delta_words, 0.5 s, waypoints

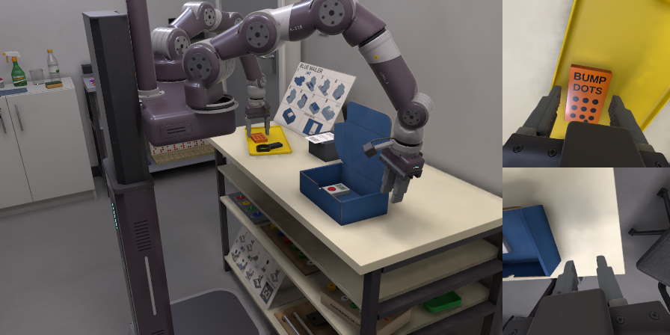R 324 493 963, -8 98 20, 36 21 -91, 30. L 5 603 1778, 0 100 0, 97 0 25, 69. Base. Camera 635, -2 39 92, 100 4 0

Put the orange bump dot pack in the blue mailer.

R right 0 L down 12 tipaway 0 B500500500
